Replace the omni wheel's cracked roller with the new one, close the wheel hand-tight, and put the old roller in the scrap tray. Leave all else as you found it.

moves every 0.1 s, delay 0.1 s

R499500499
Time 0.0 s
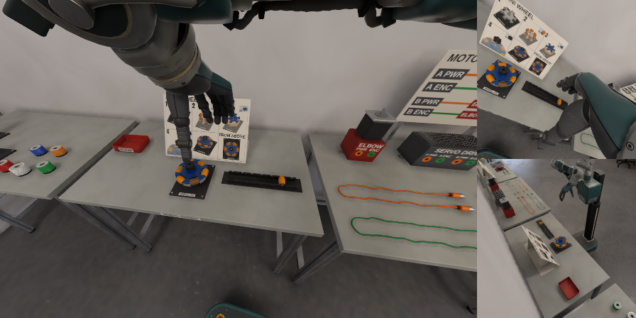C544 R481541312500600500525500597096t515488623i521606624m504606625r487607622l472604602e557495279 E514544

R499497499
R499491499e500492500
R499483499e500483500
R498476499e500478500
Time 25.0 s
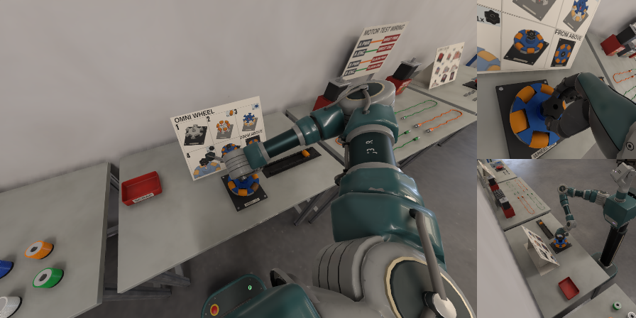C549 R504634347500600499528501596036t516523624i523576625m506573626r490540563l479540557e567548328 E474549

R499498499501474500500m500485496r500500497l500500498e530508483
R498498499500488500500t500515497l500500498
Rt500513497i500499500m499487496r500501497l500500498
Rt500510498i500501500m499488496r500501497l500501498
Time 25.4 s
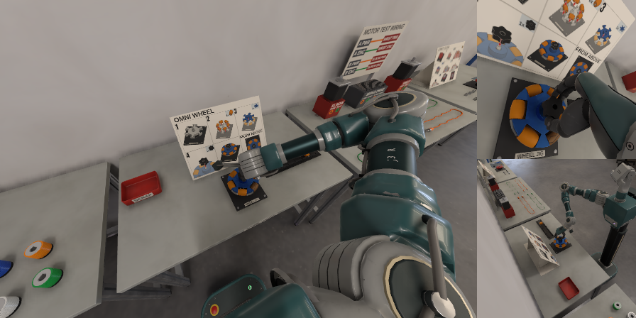C549 R503633347500600500497500600036t515522624i523575625m507572626r490540560l479540554e579550321 E474549

Rt500512497i500499500m500487496l500501498
R500496498t501515497i500498500m500486496r500501498l500501498
R500491498i500497500
R508486497500504500500r499501499l500501499
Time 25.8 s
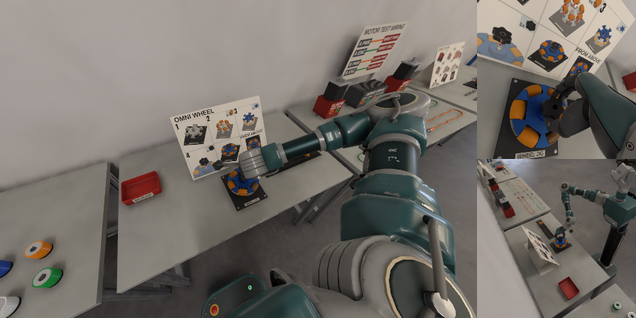C549 R503632347500600500497500600036t516522624i524575625m506572626r490541557l478541552e580550321 E474549

R525484495500510500500t499510498i499500500m500489496r499501499
R542488493500515500500r499502499
R551493491500517500500
R554499491500518500500t499513497m500488496r500501500
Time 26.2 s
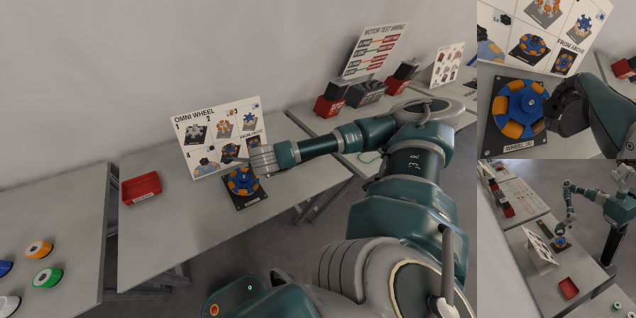C549 R516627345499600500512500599037t516522624i523575625m506572626r490543556l478542551e589550315 E474549

R554504491500519499500t499515497i500498500
R549516492500519499500t499513498i500499500
R539531493500519499500t499511498m500489497
R525542495500518500500i501500500
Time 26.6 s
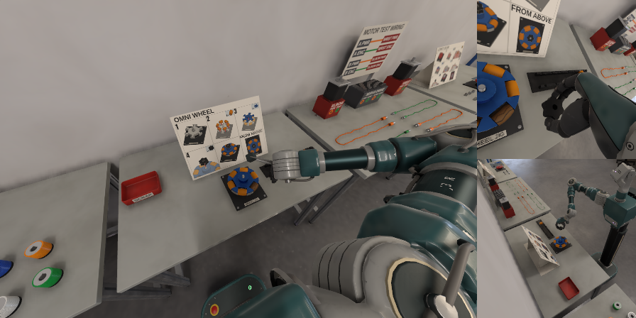C549 R537631342499600500538500593036t515521624i523575625m506572626r490543556l478542551e602554300 E474549

R511548497500517500500
R502545498500515499500t500513497e479513526
R499536499500512499500t500515497i500498500m499488496
R499524498500507500500t500516496i499497499m499487495
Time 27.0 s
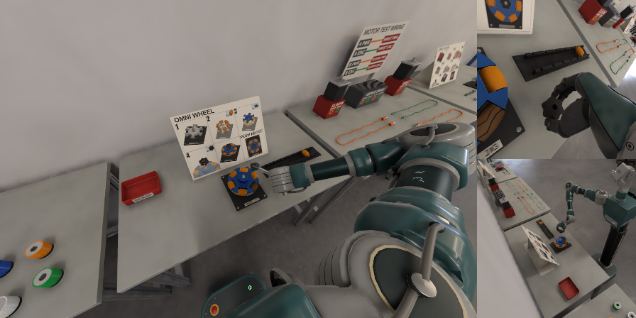C549 R541650341500600500558500581036t515522624i524575625m507572626r490543556l478542551e597558306 E474549

R500514498t500514497i499498500m499487496
R500507498t500507499i500499500m500493498
R500503499t500500501i501501500m501500500
R499500499500501500500t500499500i501501500m501501500
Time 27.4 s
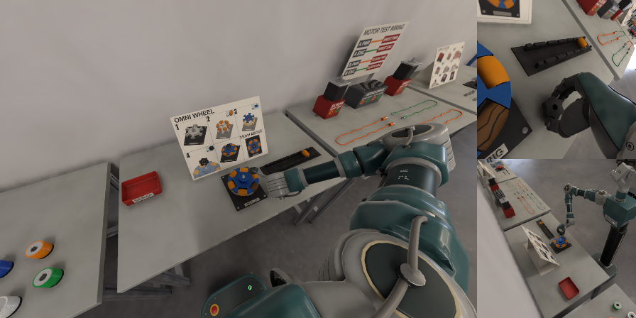C549 R542656341500600500562500579037t515521624i523574625m506572626r490543556l478542551e593562310 E474549

R499500499t500499500i500503500m500502500
Rt500499499i500503500m500502500
Rt500498500i500504500m500503500
Rt500492499i500508500m500510499r500498504l501498502
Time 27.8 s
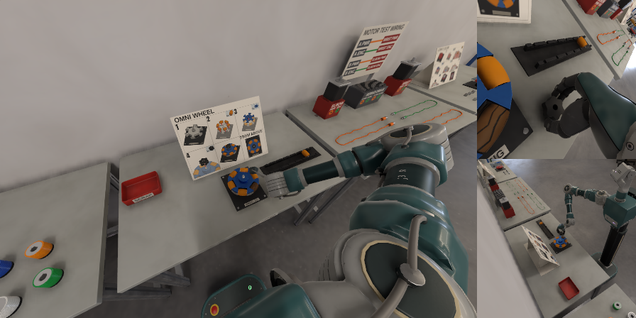C549 R541656341500600500562500578041t515519624i524577625m506574626r490543556l478542551e593562310 E474549

Rt500492500r500499503l500499503
Ri500503500m500506499r500498507l501498505
Rr500500504l500499503
R500493499r500500504
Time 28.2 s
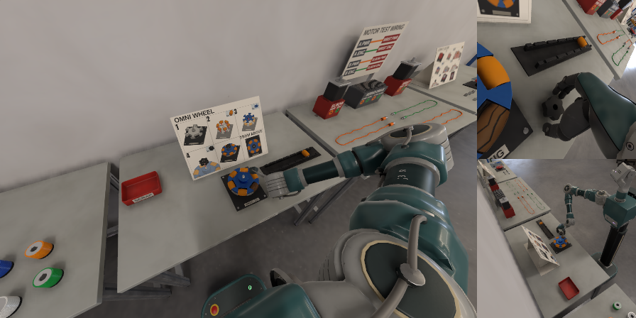C549 R541656341500600500562500578057t515512624i524584625m506583625r490541561l478540555e593562310 E474549

R500484499r500500502l500500502
R500471499501504500500r500500502
R499460499501511499500r500500502
R495452500500516499500r500500502l501500502
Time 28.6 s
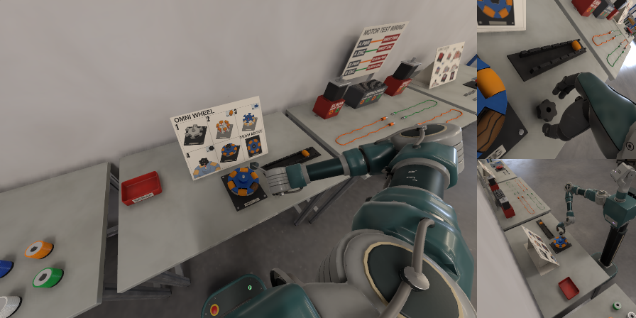C549 R542648341500600500565500576057t515511624i524583625m506583625r490541564l478540557e595560308 E474549

R488449502500518500500r500499501
R475457503500519500500r500499501e478488523
R460470505500520500500l500499501
R449483507500520499500
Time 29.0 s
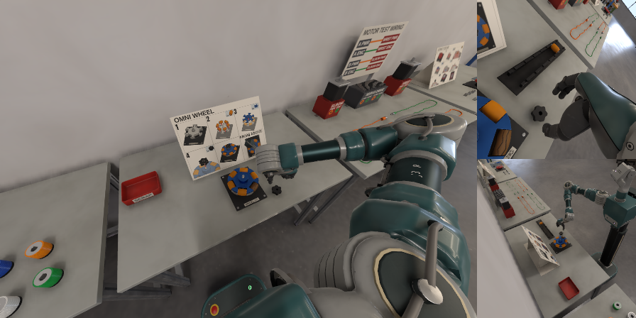C549 R535629342499600501583500556057t515511624i524583625m506583625r490540566l479540559e592556311 E474549

R445494507499520499500e438496542
R445502506499520500500
R448507506500519500500
R459515503500517500500
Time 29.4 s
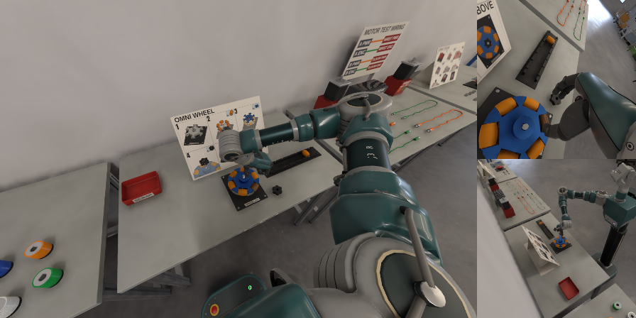C549 R513627345500600500595500531057t515511624i524583625m506583625r490540566l478539560e568554328 E474549

R474522502500513500500
R488522500500508500500e471485508
R496518499500504501500t500501500i500499500e480480506
R499511500501501501500t500506500i500494500m500494500e490491502
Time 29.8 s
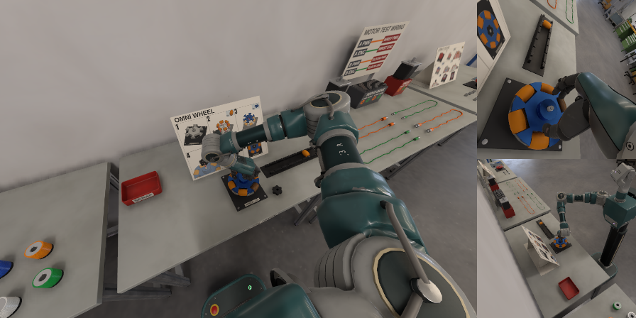C549 R503637347500600500599500514057t515511624i524583625m506583625r490540566l478539560e549553334 E474549

R500513498t500512500i500488500m500488500e498509500
R500509499t500512500i500488500m500488500e500506500
Rt500503500i500499500m500499500
Rt500506499i499498499m500499499r500500498l501501498
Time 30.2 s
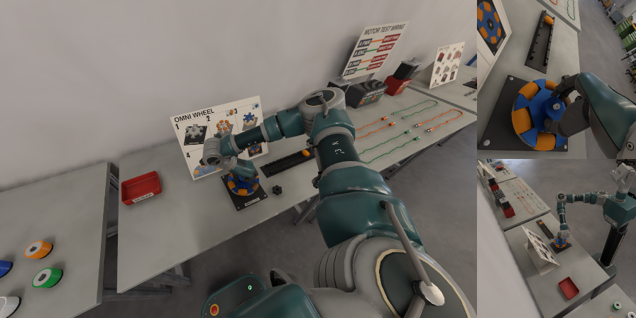C549 R503640346500600500599500514037t515520625i524573625m506573625r490540566l478539560e549555334 E474549

Rt501513497i499494499m500497498r500500497
Rt501515497i499492499m500494498l501500497
Rt501516497i499490499m500493499r500500497l501500497
Rm500492499r500500497
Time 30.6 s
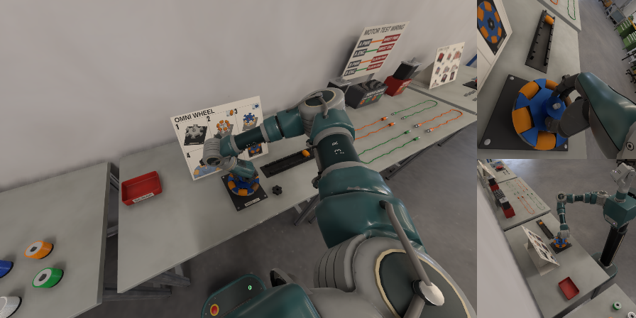C549 R503640346500600500599500514036t515523624i524574625m507573624r490540563l479539557e549555334 E474549

Ri499489498l500500498
Rt501510498i499492499m500495499r500500497l500500498
R500494499t501511498l500500498
R499485499i499493499r500501497l500501498
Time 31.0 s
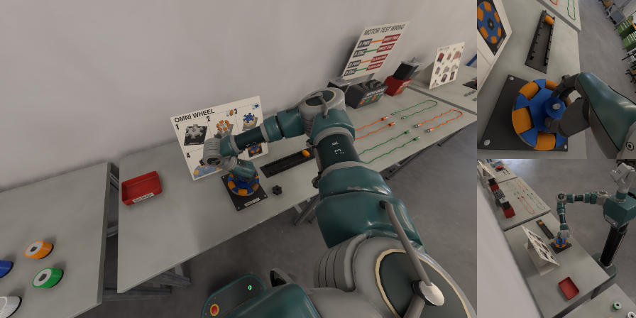C549 R503640346500600500599500514035t515522624i524573626m507572625r490540560l479540554e549555334 E474549

R499477499t501512497l500501498
R499473499t501514497i499492498r500501498
R493475492500501500500t502516496i499491498m499494498r500501498
R481478483500503500500t502517496i499490498m499493498l500501499e484483502
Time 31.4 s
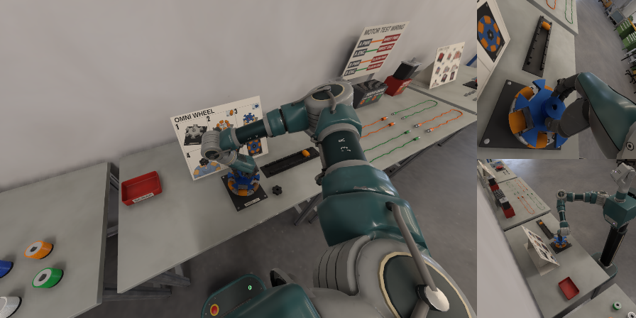C549 R503631346500600500599500514035t515522624i524573626m507572625r490541557l479541552e551551334 E474549

R470485473500505499500r500501499e468485504
R463492467500506499500r499501499e461492504
R461498463500506500500e456493502
R461499463500506500500e456495500
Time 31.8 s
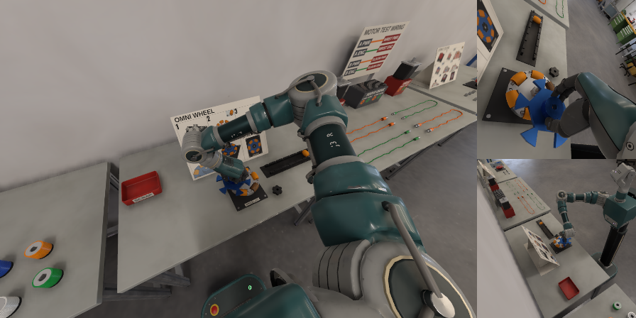C549 R491626335500600500600500507035t515522624i524573626m506572625r490542556l478542551e540546335 E474549

R461502463500506500500e456502498
R462507464500506500500e457510496
R467518469500505501500
R475531476500505501500
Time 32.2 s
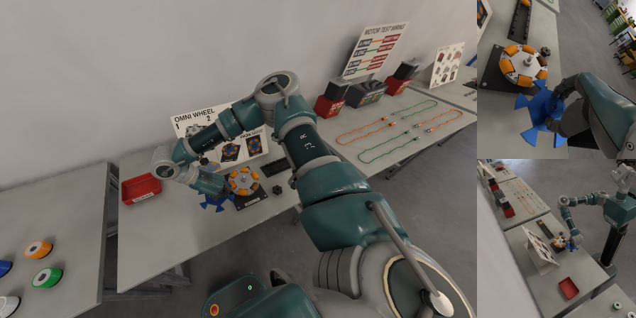C549 R475628321501600501600499499035t515522624i524573626m506572625r490542556l478542551e521546334 E474549

R485542484499505500500
R493545492499505500500
R498539497500505501500
R500530499e499526497
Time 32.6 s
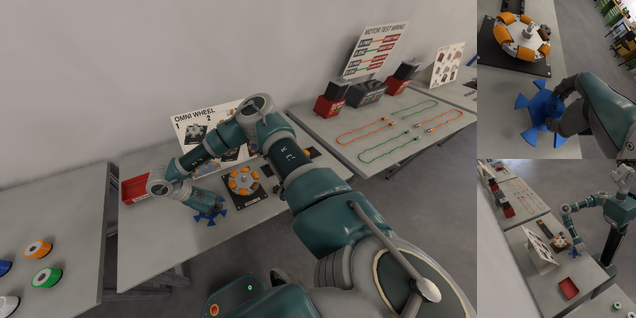C549 R469645316501600500600499491035t515522624i524573626m506572625r490542556l478542551e511558332 E474549

R500520499
R500513498t501515497m500494498r500501500
R500508499t500507499i500495499m500497499
R500503499500501500500t500499500i500501500m500501500r500499500
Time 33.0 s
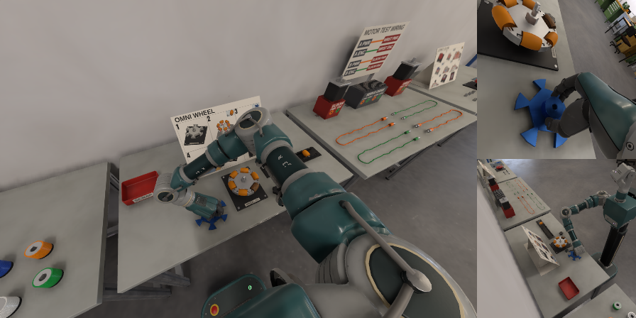C549 R469654316500600500599500490035t515522624i524573625m506572625r490543556l478542551e511566331 E474549

R500501499r500499500
Rt500499500i500502500m500502500
Rt500498500i500503500m500502500
Rt500497500i500504500m500504500
Rt501490500i500510500m500509500r500499502l500499503
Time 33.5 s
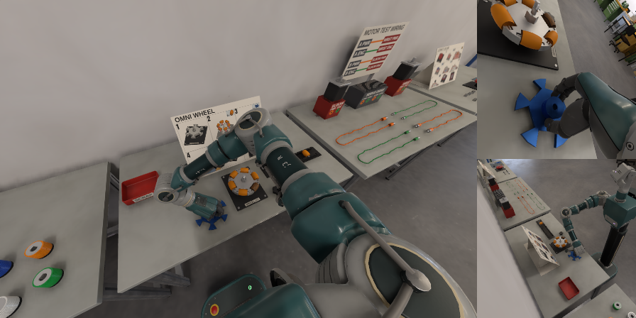C549 R469654316500600500599500489039t515520624i524575625m506574625r490542556l478542551e510567332 E474549

Rt501488500i500512500r500499506
Rt501489500i499511500l501498506
Rt500496500i499508500m501503501
R500494499t500501500r500500502l500500503
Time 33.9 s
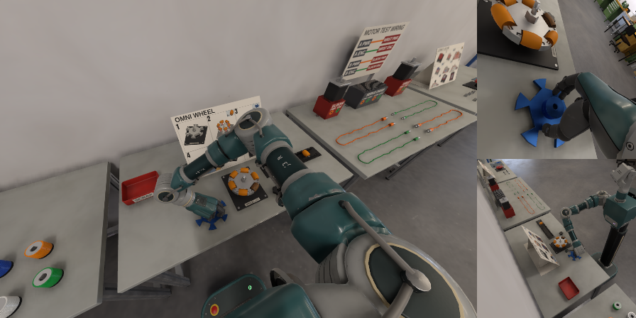C549 R469655316500600500599500489059t515509624i524585625m506582625r490541561l478540555e511567332 E474549

R500485499i500502500m501501501r500500504l500500503
R500471499501502503500t500507500i501493500m500495500
R501458499501506507500i501488500
R508450502502510510500i500488500m500494499
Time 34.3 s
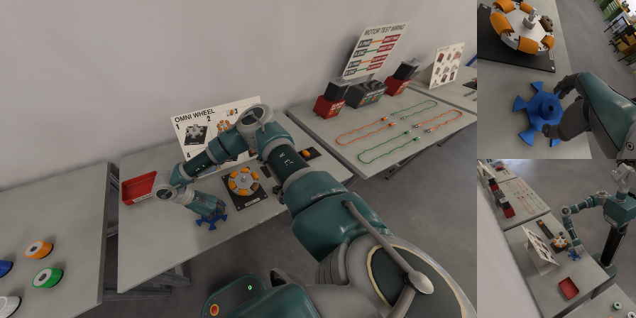C549 R470649316499600500599501488059t516511624i523588625m507582626r490540565l478539559e513563332 E474549

R517449506502511511500t499504500i500495500m500497500
R530460512502511511500t500501500
R543475518502511511500t500507499i500498499m500496499r500500499l501500499
R551489522503512511500t500501500i500499500m500499500r500499500l501500500e578489493
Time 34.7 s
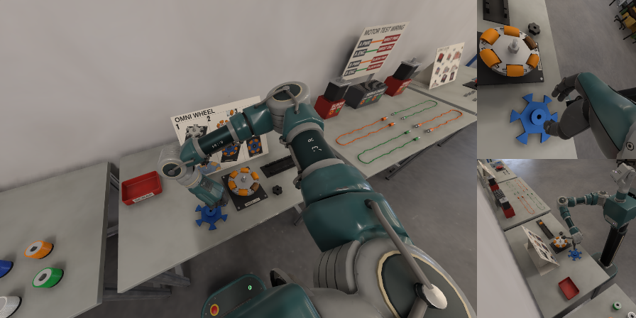C549 R476629319483598505595517474046t515516624i524578625m507577625r490541566l478539560e532551336 E474549

R554496523504512511500t500506499i500496500m500497499r500500499l500500499
R553500522505511510500t500498501i500500501m500502501r500500501l500500501
R553502522505511510500
R549509521505511510500
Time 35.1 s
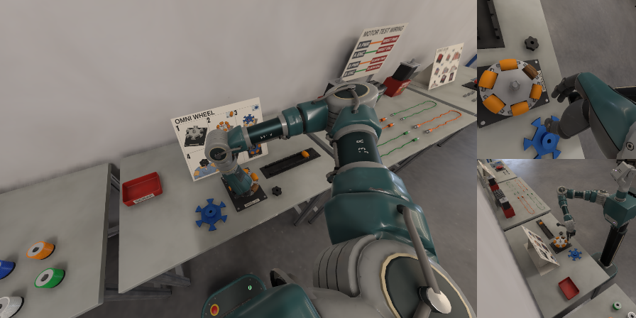C549 R497628329469594514585534461039t515520624i524575625m507574625r490540565l479539559e564550330 E474549

R543520517506511509500t500499500m500501500
R530527511505509508500
R515527505504506506500
R504519501503504503500
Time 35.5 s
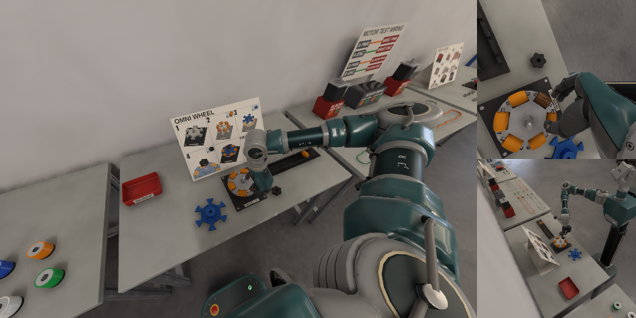C549 R514635337460588526573548452044t515517625i524576626m507576626r490540566l479539560e585554317 E474549

R501508499
R500501498
hold
Re502506498
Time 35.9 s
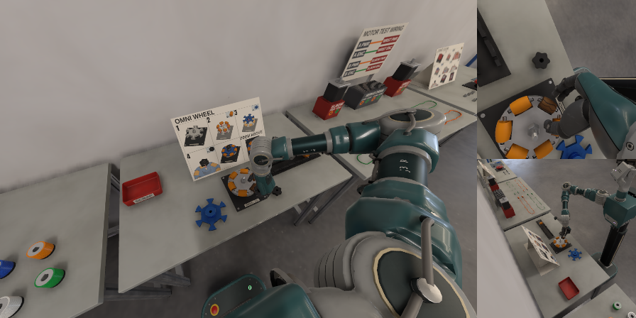C549 R515640338458586530570551450044t515517625i524576626m507576626r490540566l479539560e587556316 E474549

R500504500
R501510501t500501500i500498500m500499500
R501515501t500507500i500493500m500493500
R500518499t500512500i500487500m500488500
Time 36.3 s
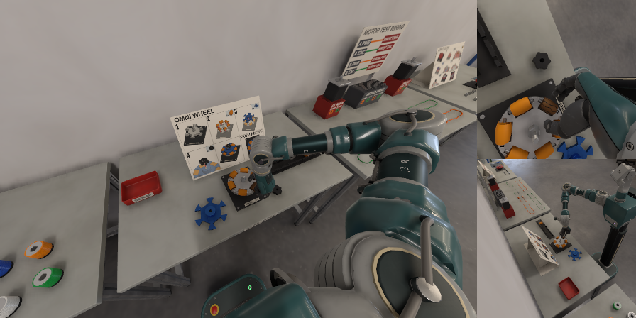C549 R516640338458586530570551450043t515517625i524576626m507576626r490540566l479539560e587556316 E474549

R499514498t500512500i500488500m500487500
R500507498t500504500i500493500m500494500
Rt500501499i500498499m500500499l500500499
Rt501509497i499496498m500499498r500500498l500500498
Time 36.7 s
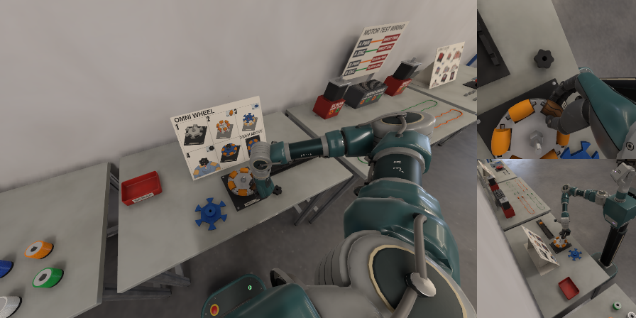C549 R516646338458586530570551450023t515525625i524564626m507564626r490540566l479539560e586558316 E474549

Rt502516495i499494497m499495497r500500497l501500497
Rt502519495i499492498m499493498
Rr500500497l501501497
Rr500500497
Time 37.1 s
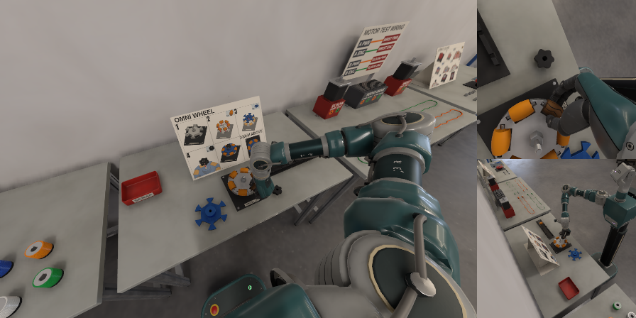C549 R516646338458586530570551450022t515527624i524564625m506564624r490540564l479539557e586558316 E474549

Rl500500498
R500494499r500500497l500500498
R500484499
R504472501499495498500t501517495r500501497l500501498
